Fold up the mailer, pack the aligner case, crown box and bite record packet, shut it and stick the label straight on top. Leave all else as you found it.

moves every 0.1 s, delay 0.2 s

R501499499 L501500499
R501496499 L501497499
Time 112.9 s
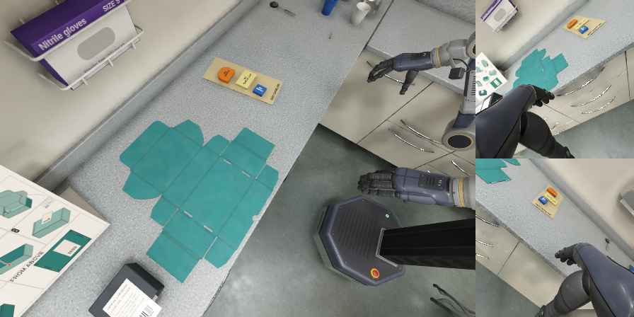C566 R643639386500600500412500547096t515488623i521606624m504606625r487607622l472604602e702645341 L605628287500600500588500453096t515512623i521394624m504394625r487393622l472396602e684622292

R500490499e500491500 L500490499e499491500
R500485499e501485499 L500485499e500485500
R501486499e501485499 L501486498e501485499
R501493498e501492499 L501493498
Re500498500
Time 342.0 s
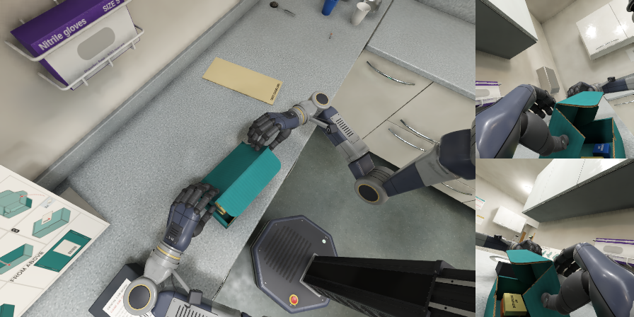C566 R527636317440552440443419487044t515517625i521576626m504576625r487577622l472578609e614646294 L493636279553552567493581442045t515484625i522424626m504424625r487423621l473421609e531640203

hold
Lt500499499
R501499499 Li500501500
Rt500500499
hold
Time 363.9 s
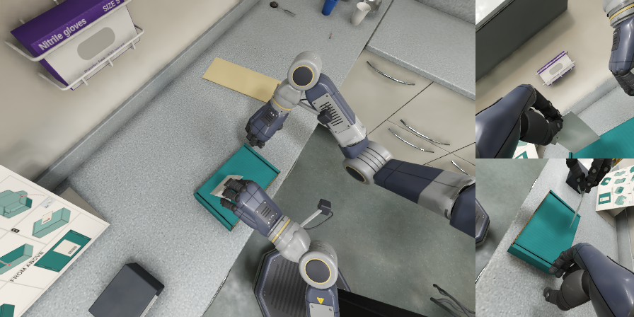C566 R531641329513597521428524435025t515527624i521567626m504567625r488568622l473570609e594624303 L509625290447570548552572453000t516457622i521449626m505449625r488457619l472451609e551639180

L509513508504500504500t504466480i497529483m500513492r500501500
L505520499506500506500
L506524494506501506500
L507523491505500504500r500501500
L510521489503500503500t505465479
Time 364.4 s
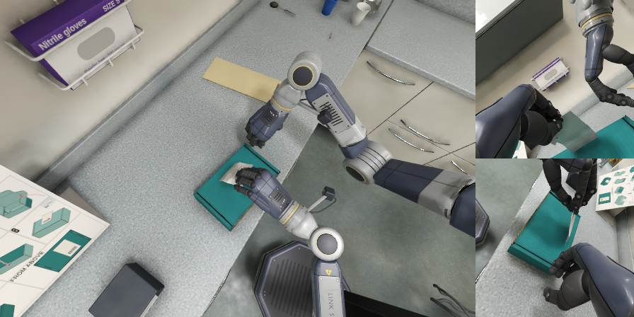C566 R531641329513597521428524435025t515527624i521567626m504567625r488568622l473570609e594624303 L514634296442562553546578458000t515458623i521450626m501449625r488457619l472451609e553639180

L511520488502500503500
L511520488502500502500
L510520490502500502500
L507516492
L504512495
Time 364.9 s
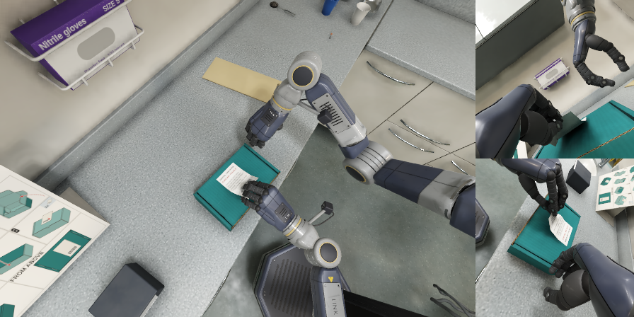C566 R531641329513597521428524435025t515527624i521567626m504567625r488568622l473570609e594624303 L520645290439556556541583462000t515458623i521450626m501449625r488458619l472451609e558643173

L502510496500500500500i497530483r501502499
hold
Lt504465480r502506496
hold
hold
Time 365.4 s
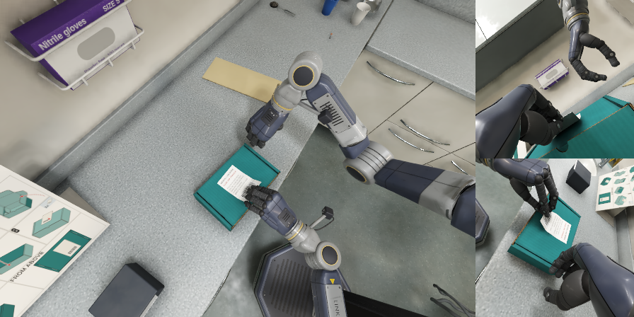C566 R531641329513597521428524435025t515527624i521567626m504567625r488568622l473570609e594624303 L521648290438555556540583462000t516458623i521450626m502450624r488455621l472451609e558643172

hold
L497502499500501499500
L496502499500503499500
L496503499500503499500
L496502499500503499500
L497502500500504499500t503465479i497529483m503510494
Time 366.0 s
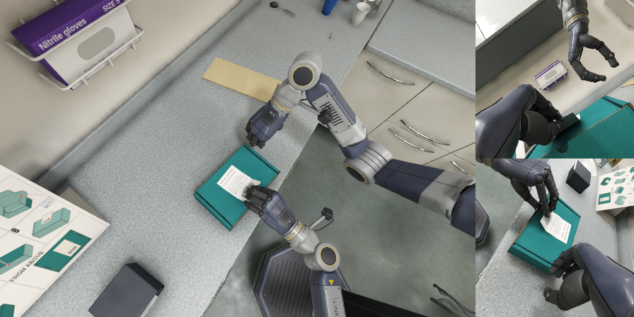C566 R531641329513597521428524435025t515527624i521567626m504567625r488568622l473570609e594624303 L521648290440555558539583461000t516459623i521450626m502450624r489455620l472451609e558643170

L497502500500504499500
hold
L497502499500501499500
hold
hold
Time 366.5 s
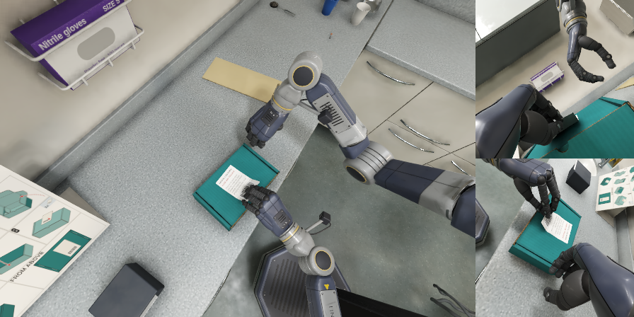C566 R531641329513597521428524435025t515527624i521567626m504567625r488568622l473570609e594624303 L520648290444555561537583459000t516459623i521450626m502451623r489456619l472451609e558644169

R499501496 Lt502465480m503509496
R493510480
R487518464500501500500
R488520466 L499501499m499507497r501505497
R493518478
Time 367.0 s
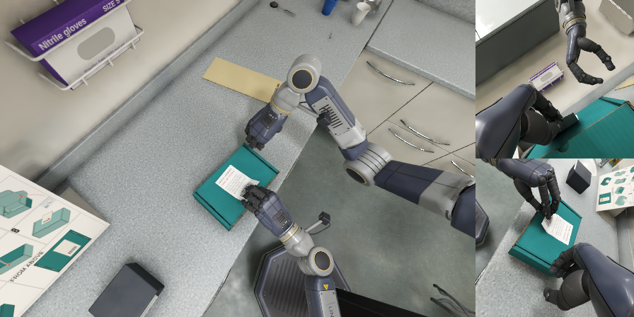C566 R529644324513597521428524435025t515527624i521567626m504567625r488568622l473570609e594628299 L520648290444556561537583459000t516459623i521450626m507450624r489456619l472451609e558644169

R497514490
R500509497 L499502500
R501505500 Lm499508495r500506496
L498500500
Ri501503501 L496493502499498499500
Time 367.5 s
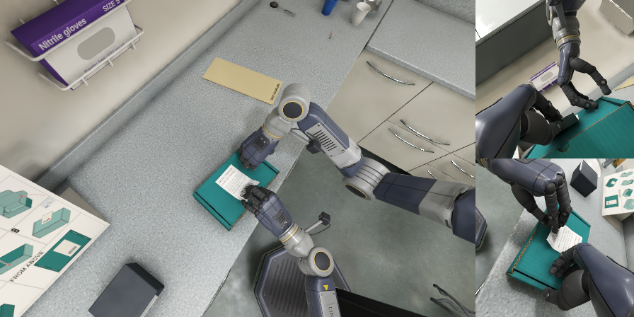C566 R526651315513597521427523435024t515527624i521564625m504567625r488568622l473570609e595631294 L520648290444555561537583459000t516459623i521450626m506449625r489455620l472451609e558644169

Ri501504501 L494486503499496498500
R502504501i501505501 L494482506499496498500t504466480m501511494r503506498
L493481507499496499500m501513493r500498503
Ri500506501 L492481508499496498500
L492482508498497498500
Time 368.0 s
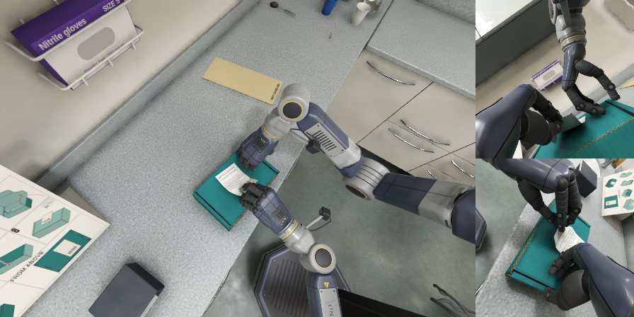C566 R526651315513597521427523435024t515527625i521564625m504567625r488568622l473570609e595631295 L517642292442558558541582460000t514458623i521451625m504447625r490461616l472451609e556642174

Ri500506502 L492482508497498498500m504514492r500499500
Ri500507502 L492482507497499498500
Rm499501500 L495481505497500497500
L497480502496500496500
Ri500508502 L498482500496500495500
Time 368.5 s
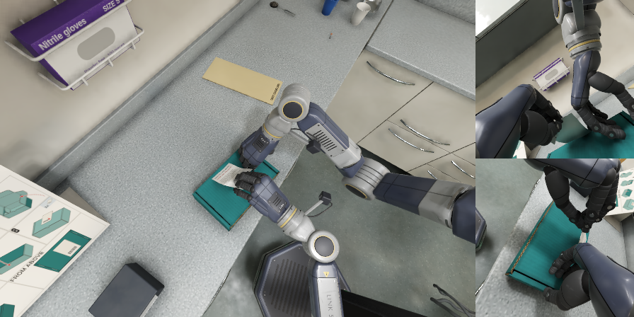C566 R526651315513597521427523435024t515527625i521565625m504567625r488568622l473570609e595631295 L512633296442563552546578458000t514458623i521451625m501448625r489458619l472451609e552639181

L500487500496500496500
Ri500509502m501499500 L501493500
Ri501509502 L501498500499500499500
hold
Ri501509502
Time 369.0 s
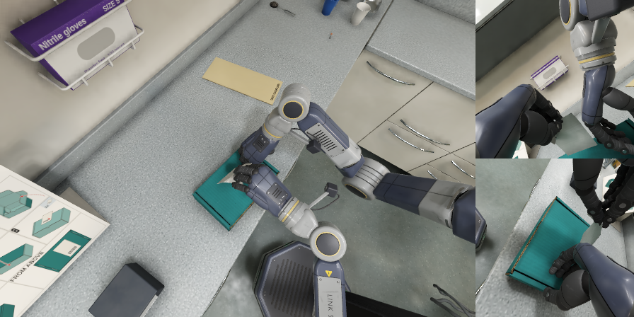C566 R526651315513597520427523435024t515527625i521565625m504567625r488568622l473570609e595631295 L512626296446569548551572453000t514458623i521451625m501448625r489458619l472451609e551637184

Ri501510502
Lt506466481i497529483m504515491
Ri500510502
L499500500
Ri500511502 Lm502514492
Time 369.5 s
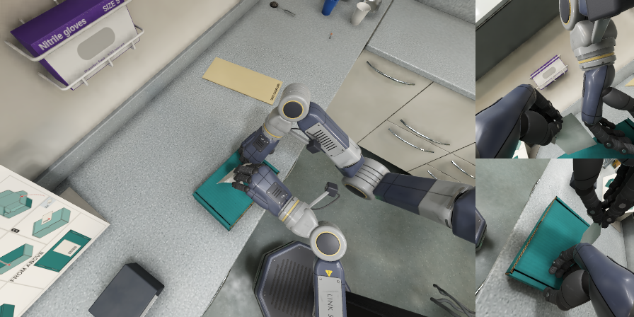C566 R526651316513597521427523435024t515527625i521565625m504566625r488568622l473570609e595631295 L512626296447569548551572453000t514458623i521451625m503448625r489458619l472451609e551637184

hold
hold
R505492505 L500500499501501499500
R508479512 L500501499502502499500
R510474527i500501500 L500501499502502498500
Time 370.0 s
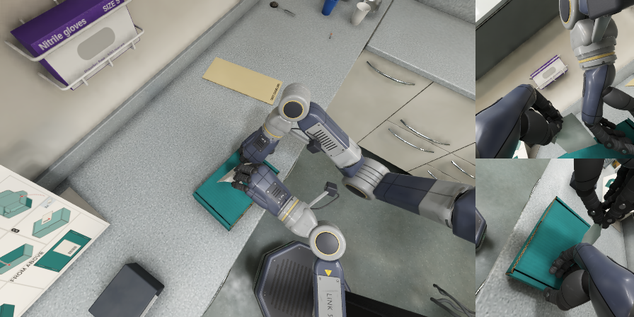C566 R527650316513597520427524435028t515527625i521572626m504566625r488568622l473570609e595631295 L512627297447570549551572453000t514458623i521451625m504448625r489458619l472451609e551637184

R510477537i500493499 L502500498502502498500
R507486527i500492499 L501500498502503499500
R503495509500499500500i500494499 L500501498502502499500
L500500498501501499500
R500499497501500500500
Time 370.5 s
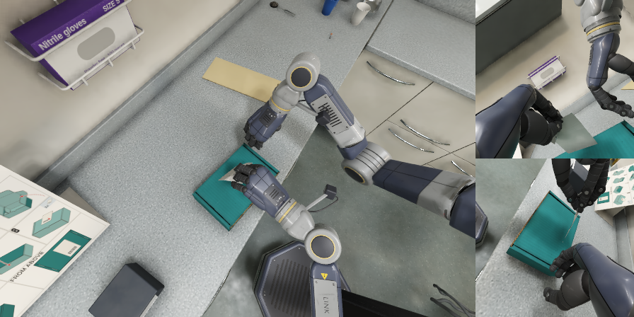C566 R530641330513597520428524435026t515527625i521568626m504566625r488568622l473570609e594624303 L512627297452569554552572454000t514458623i521451625m504448625r489458619l472451609e551638182

hold
hold
hold
L501508498504500504500e500502493
L502517496507500507500
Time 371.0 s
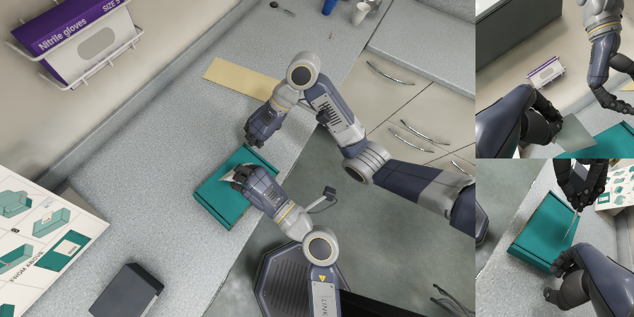C566 R530641329513597521428524435025t515527625i521567626m504566625r488568622l473570609e594624303 L512627297452569554552572454000t514458623i521451625m504448625r489458619l472451609e551638182

L505521494506501506500t506467481m501515491
L507520493503501504500
L508517492503500503500t507466481
L510516491503500502500m500514492
L510516490
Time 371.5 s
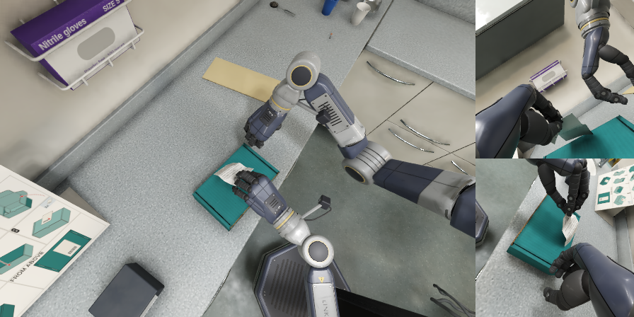C566 R530641329513597521428524435025t515527625i521567626m504566625r488568622l473570609e594624303 L514636295446560559544580459000t514459623i521451625m505448625r489458619l472451609e555641175

L509516489501500501500
L508517490502500502500
L507517492502500502500
L504512495
L502509496
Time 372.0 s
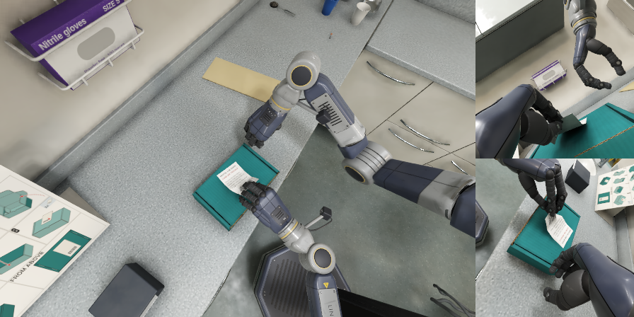C566 R530641329513597521428524435025t515527625i521567626m504566625r488568622l473570609e594624303 L519645291445556562542583462000t514459623i521451625m504448625r489458619l472451609e559643170

L500508497
Lt508467481m501516491r500502499
hold
hold
L494498501499499498500m502517490r501503498
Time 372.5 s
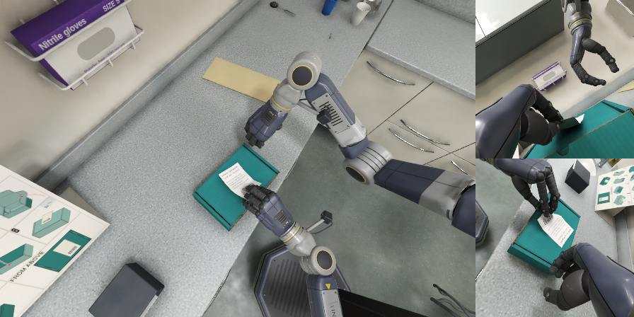C566 R530641329513597521428524435025t515527625i521567626m504566625r488568622l473570609e594624303 L520647290444555562540584463000t514458623i521451625m503447626r488456620l472451609e559643169

L491490503498499497500
L491484506
L492480507499500498500t508466480m501515491r500499501
L493481507
L493482507498500498500
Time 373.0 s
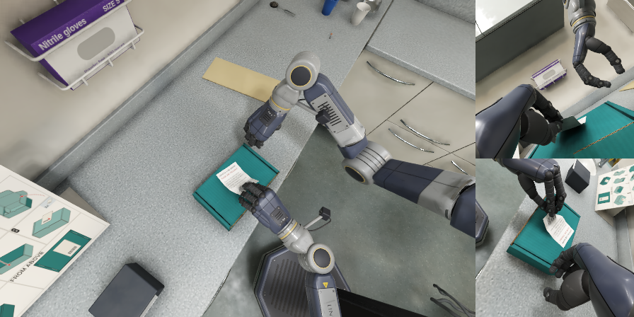C566 R530641329513597521428524435025t515527625i521567626m504566625r488568622l473570609e593624303 L517642292445558561543582461000t514459623i521451625m505448625r489459618l472451609e557642172

L492482507498500498500
L493482507498500498500
L494480504497500497500
L497479501496500495500
L499484499495500495500
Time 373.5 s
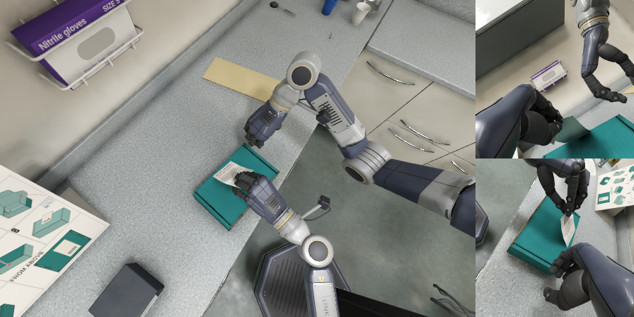C566 R530641329513597521428524435025t515527625i521567626m504566625r488568622l473570609e594624303 L512633297448562558546578458000t514459623i521451625m502449625r489457619l472451609e553639179

L500489499496500496500
L501493499498500498500
Lm503515491
hold
hold
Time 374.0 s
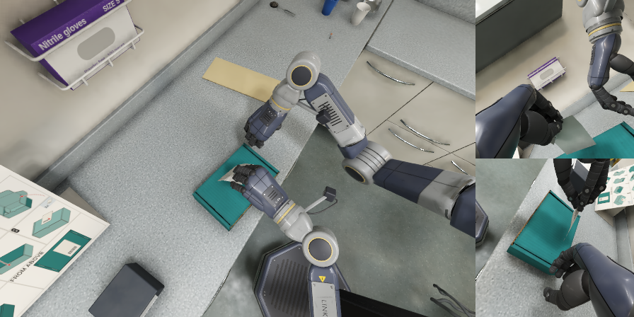C566 R530641329513597521428524435025t515527625i521567626m504566625r488568622l473570609e594624303 L512627297452569554551572453000t514459623i521451625m502449625r489457619l472451609e551638182

Lt508466481m500514492
hold
hold
hold
L499501500502493498500
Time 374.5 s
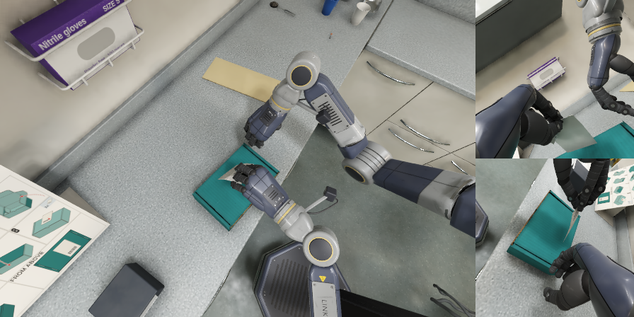C566 R530641329513597521428524435025t515527625i521567626m504566625r488568622l473570609e594624303 L512627297452569554551572453000t515459623i521451625m505448625r489457619l472451609e551638182

L497502502504488496500
L499500502503491498500
hold
hold
L500499498
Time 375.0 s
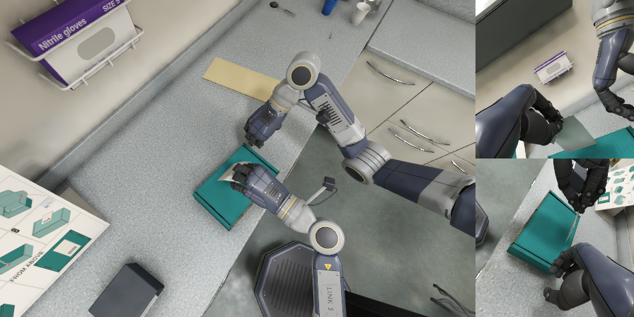C566 R530641330513597521428524435025t515527625i521567626m504566625r488568622l473570609e594624303 L511628298448569551559572463000t515459623i521451625m505448625r489457619l472451609e552636186

L500500499
L499503501
L498506502
L500508500501500501500t509466480m500514491
L502510496503500502500
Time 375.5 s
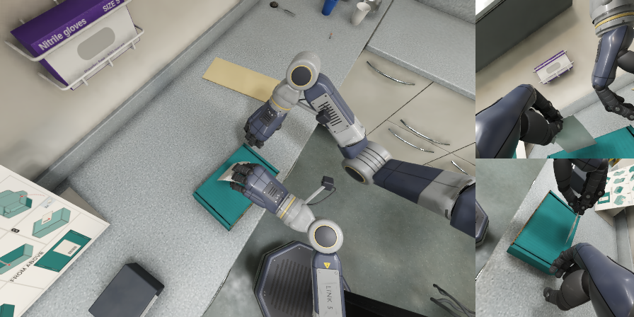C566 R530641329513597521428524435025t515527625i521567626m504566625r488568622l473570609e594624303 L510629298448569551559572463000t515459623i521451625m505448625r489457619l472451609e551636186

L506512493504500503500
L509513491504500504500
L511513489504500504500
L510513489503500503500
L509513490503500503500
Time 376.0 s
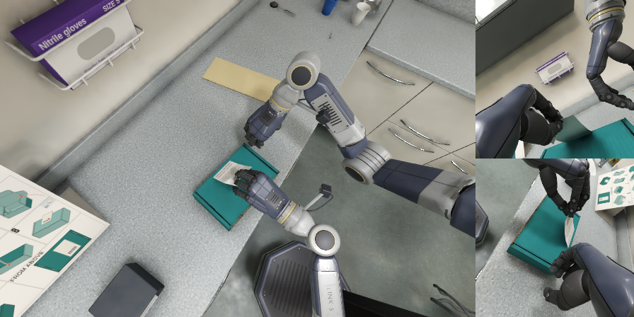C566 R530641329513597521428524435025t515527625i521567626m504566625r488568622l473570609e594624303 L513636295444562555554577467000t515459623i521451625m506448625r489457619l472451609e554639181

L509514491
L507513491502500502500
L506510493502500502500
L504506495
hold
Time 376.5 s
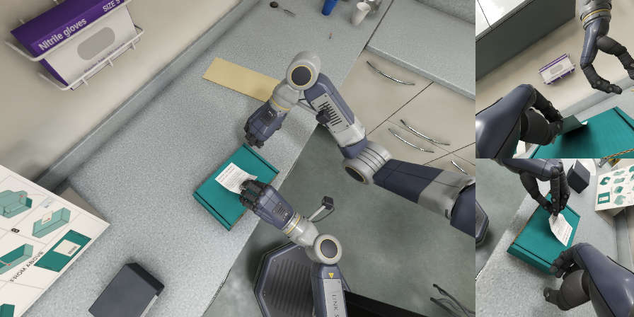C566 R530641329513597521428524435025t515527625i521567626m504566625r488568622l473570609e594624303 L518643292441557557550581470000t515459623i521451625m506448625r489457619l472451609e557642175

hold
hold
hold
hold
L500498499
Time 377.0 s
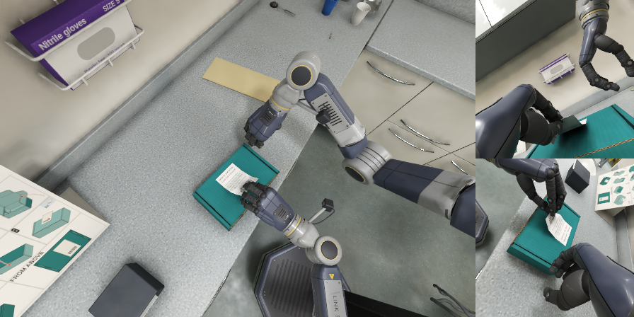C566 R530641329513597521428524435025t515527625i521567626m504566625r488568622l473570609e594624303 L518643291441557557550581470000t515459623i521451625m506448625r489457619l472451609e558642175

hold
hold
hold
L503506497501500501500
L505513495
L504515494501500501500
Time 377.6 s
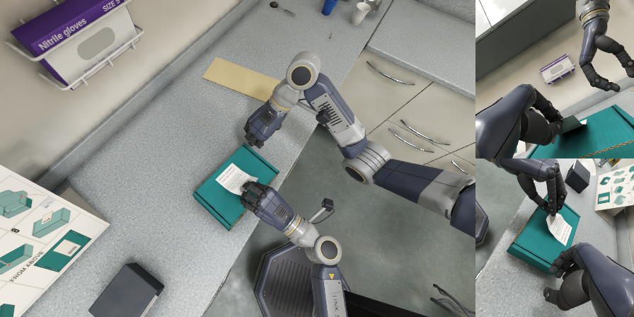C566 R530641329513597521428524435025t515527625i521567626m504566625r488568622l473570609e594624303 L518644291441557557550582471000t515459623i521451625m506448625r489457619l472451609e558642175

L503513495t509466480m500515490r500501499
hold
L498509497m500518489
hold
hold
